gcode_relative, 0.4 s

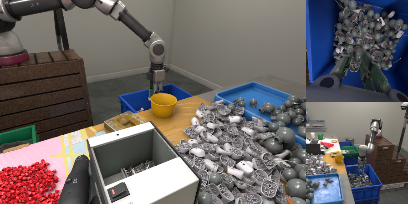R 668 533 702, 0 0 -100, 100 -8 0, 28. Camera 1377 51 1131, -73 48 -48, 53 84 3

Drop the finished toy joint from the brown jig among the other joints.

G91 G1 X0.2 Y0.3 Z-57.5 A0.0 B0.0 C5.5 S23.8
